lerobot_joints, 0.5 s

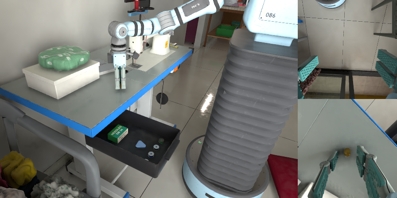R joints 20 55 60 51 -93 30, 332 -566 130, -1 1 -100, 81 59 0, 42. L joints 69 0 46 0 -115 0, 552 212 283, 0 0 -100, 0 100 0, 120. Torso joints 306. Camera 1037 -134 552, -79 -32 -52, -41 91 6
{"right_j1.pos": 20.2, "right_j2.pos": 55.1, "right_j3.pos": 60.4, "right_j4.pos": 50.9, "right_j5.pos": -92.8, "right_j6.pos": 29.9, "right_grip.pos": 35, "left_j1.pos": 68.9, "left_j2.pos": 0.0, "left_j3.pos": 46.0, "left_j4.pos": 0.0, "left_j5.pos": -114.9, "left_j6.pos": 0.0, "left_grip.pos": 100, "t1.pos": 305.5}

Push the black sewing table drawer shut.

{"right_j1.pos": 20.2, "right_j2.pos": 57.6, "right_j3.pos": 69.8, "right_j4.pos": 54.2, "right_j5.pos": -99.0, "right_j6.pos": 38.3, "right_grip.pos": 35, "left_j1.pos": 69.0, "left_j2.pos": 0.0, "left_j3.pos": 45.7, "left_j4.pos": 0.0, "left_j5.pos": -114.7, "left_j6.pos": 0.0, "left_grip.pos": 100, "t1.pos": 305.5}
